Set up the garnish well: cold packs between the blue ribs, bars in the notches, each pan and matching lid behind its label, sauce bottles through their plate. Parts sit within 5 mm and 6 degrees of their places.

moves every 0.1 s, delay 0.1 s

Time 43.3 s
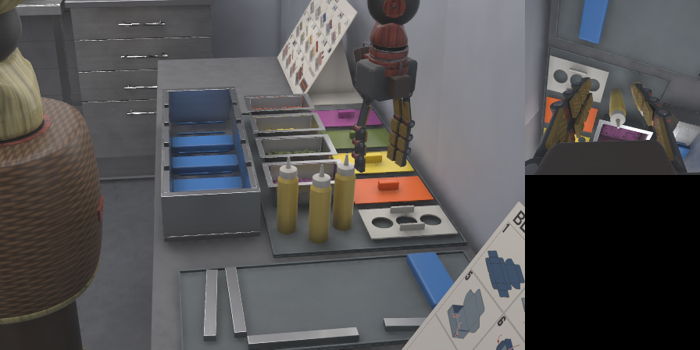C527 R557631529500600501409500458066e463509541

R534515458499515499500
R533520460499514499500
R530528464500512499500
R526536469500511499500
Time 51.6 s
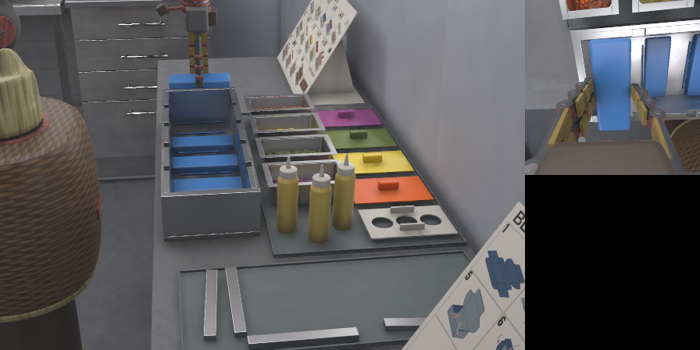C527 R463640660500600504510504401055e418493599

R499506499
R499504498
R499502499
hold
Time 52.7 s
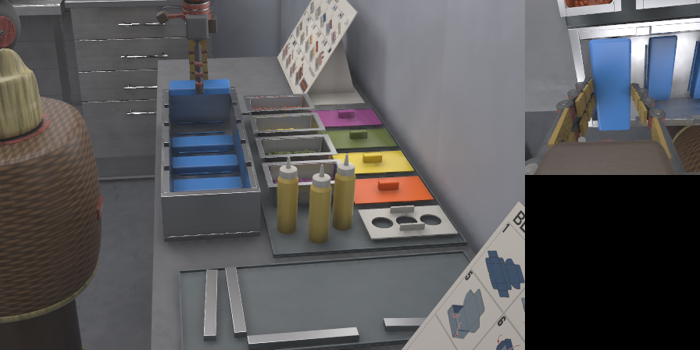C527 R463644661499600505510505401055e420496601

hold
hold
hold
R498508499500498500500
R498518499
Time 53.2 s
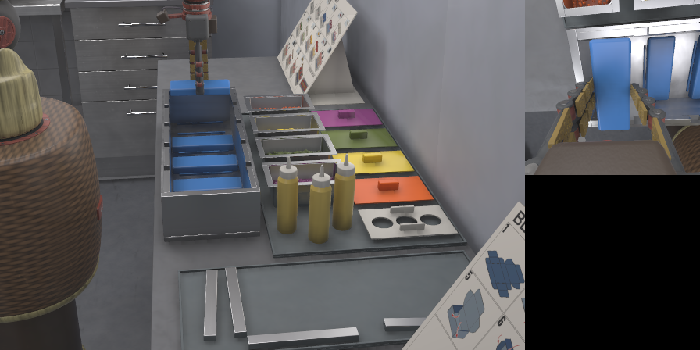C527 R463644660499600505510505401055e420496601

R498528498500498500500
R499530499
R498531500
R498530501
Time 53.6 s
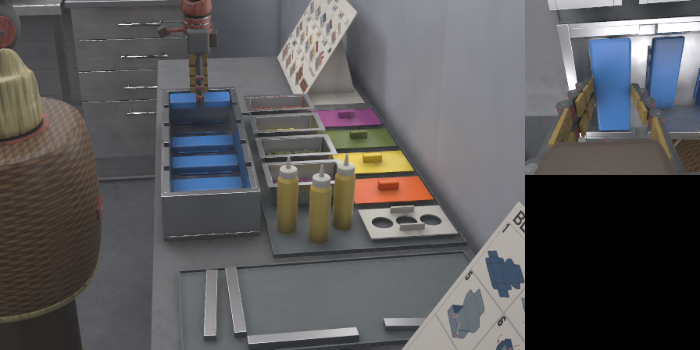C527 R463654660499600505513505401055e423501605

R499528503
R499525503
R498518501
R498511499
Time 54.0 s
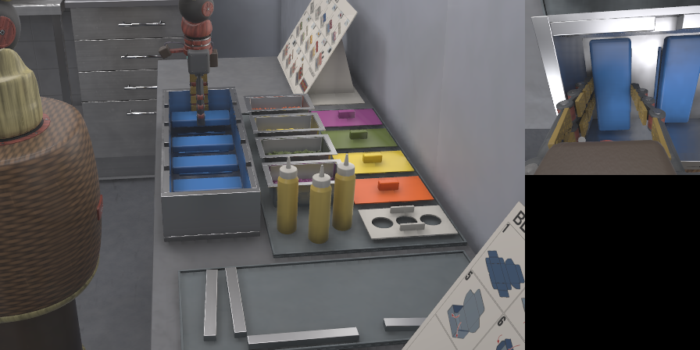C527 R463667661499600505513505401055e427509611

hold
hold
R500498499
hold
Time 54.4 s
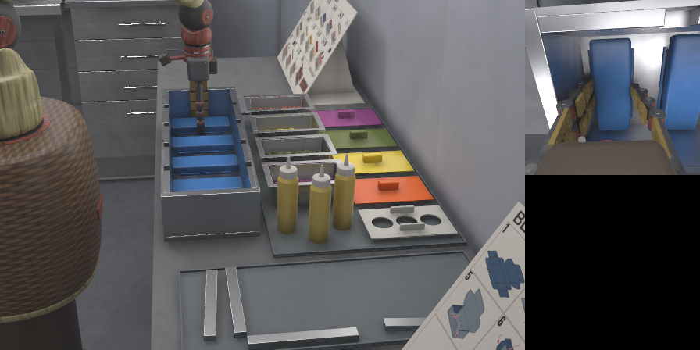C527 R463670661499600505513505401055e428511613

hold
R499498498500500499510
R499498498500500499505
hold
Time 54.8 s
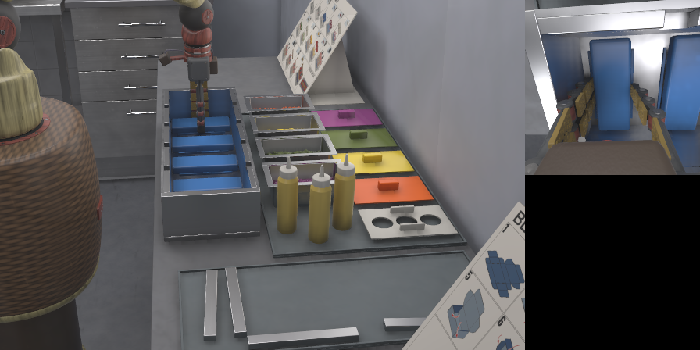C527 R463670661499600505512505401055e428512613

R499497498
R499487498501500500500
R499473499
R499457497
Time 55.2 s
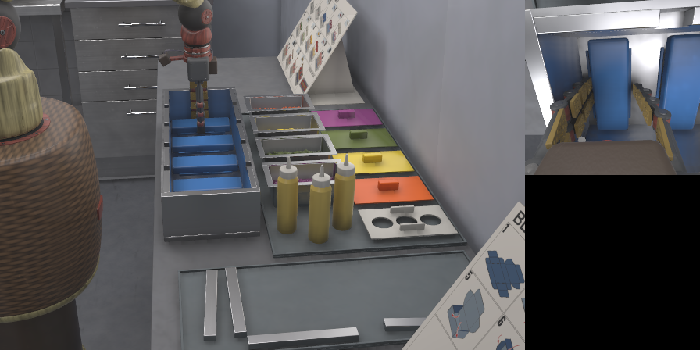C527 R463669661500600505512505401064e428511612

R499449494
R499448494
R500453496
R499471498
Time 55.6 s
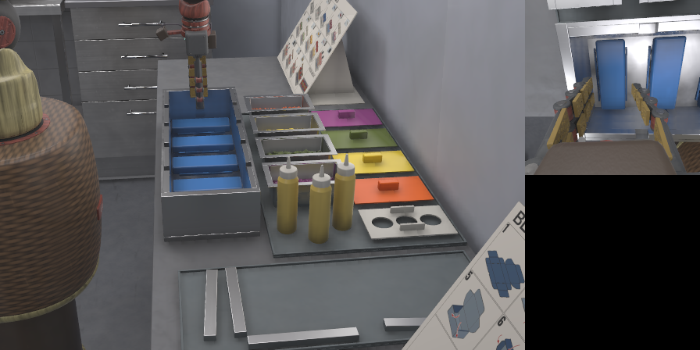C527 R463651660500600506513506401061e422499603

R500488500
hold
hold
hold
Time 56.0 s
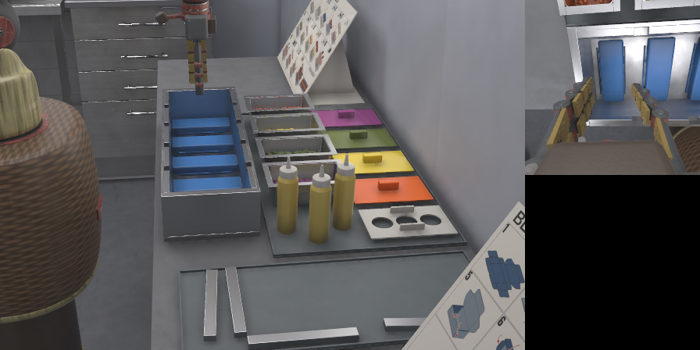C527 R463644660500600505513505401061e420495601

R497485497500500500469
R496474493499500500500
R490467483
R482470469498500500500
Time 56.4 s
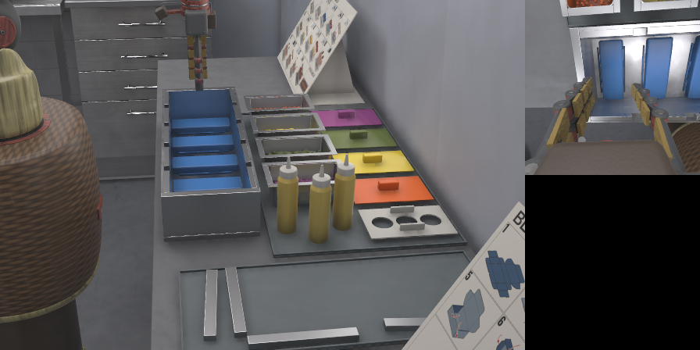C527 R463639659500600505512505401061e418493598

R477475458498500500500
R474482452497500500500
R472489449
R472492450498500500500
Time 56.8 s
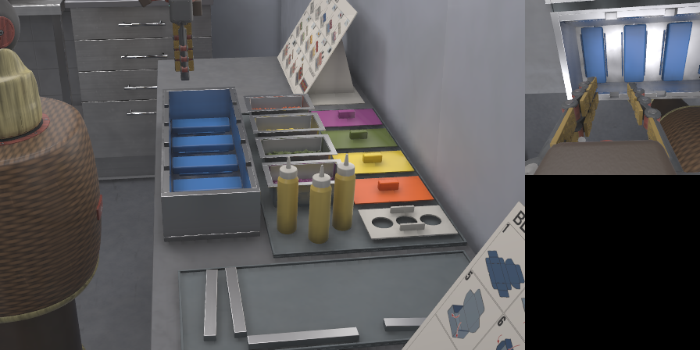C527 R455630644500600503513503401043e409484586

R473494450498500500500
R474496452
R477498458498500501500
R482499467
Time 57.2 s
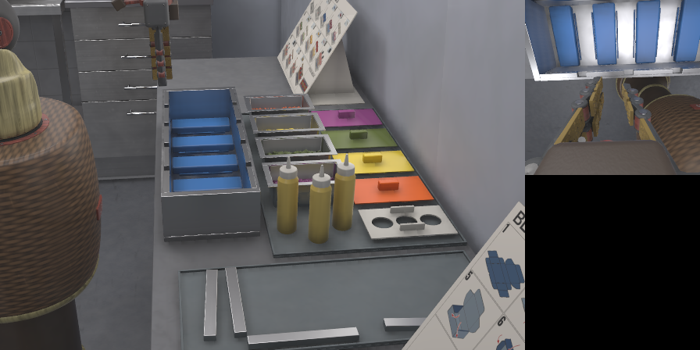C527 R444627625501600502513502401030e399478572

R490499482
R496499493
hold
hold
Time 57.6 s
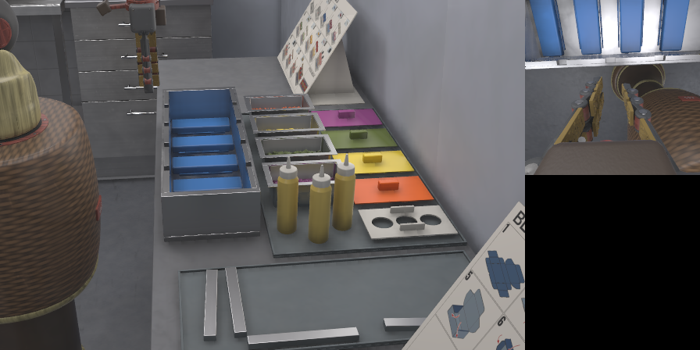C527 R440627616500600501513501401030e395476567

hold
R504500486500504500500
R510502472500509500500
R516506456500514500500
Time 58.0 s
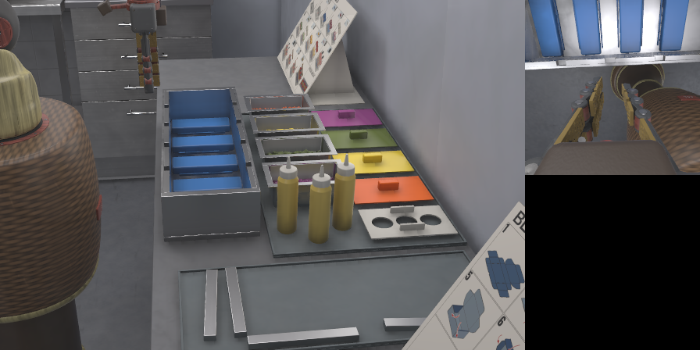C527 R441628615500600500511500401030e395476567

R519507448500518499500
R521508443499520499500
R522508442499520499500
R522509442499520500500
